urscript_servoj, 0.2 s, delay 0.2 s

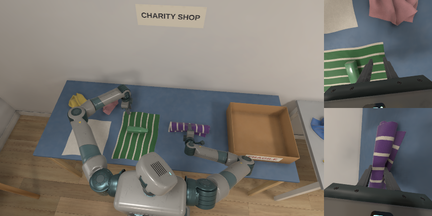R joints 43 45 -81 129 -8 -82 -6, 599 -188 858, 85 1 -53, -53 0 -85, 43. L joints 88 40 -99 84 89 -79 -46, 685 289 902, 0 0 -100, 100 0 0, 39. Torso joints 733. Base. Camera -100 -79 2245, 53 7 -85, 11 -99 -2
servoj([0.7572, 0.7825, -1.4094, 2.2458, -0.1432, -1.4330, -0.0966]) # right
rq_move(170) # right
servoj([1.5283, 0.7034, -1.7307, 1.4606, 1.5501, -1.3778, -0.8052]) # left
rq_move(178) # left
set_torso([0.733])
set_base([0.000, 0.000, 0.0000])

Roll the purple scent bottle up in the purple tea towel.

servoj([0.7702, 0.7828, -1.4001, 2.2438, -0.1267, -1.4303, -0.1043]) # right
rq_move(109) # right
servoj([1.5281, 0.7021, -1.7308, 1.4580, 1.5506, -1.3781, -0.8065]) # left
set_base([0.000, 0.000, 0.0003])
